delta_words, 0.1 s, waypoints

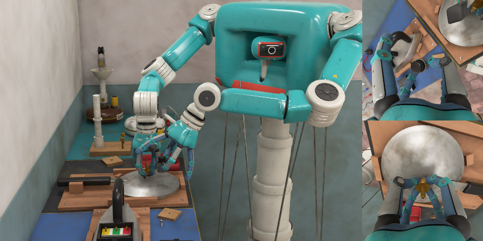R -105 552 1311, -1 100 1, -87 -1 49, 20, tips 0 -16 122, 17 0 122, 0 18 123, -17 0 123. L -47 461 1139, -53 85 -4, -10 -2 100, 21, tips 0 16 123, 75 0 122, 0 -19 122, -75 0 122. Base. Camera 617, 0 29 96, 100 0 0

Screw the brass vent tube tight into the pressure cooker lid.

R down 1 away 1 cw 33 close 14t500503498i494501497m500494497r506501497 L left 1 tipaway 0 close 14t500486493i500500499m500520489r500500500 B499500499
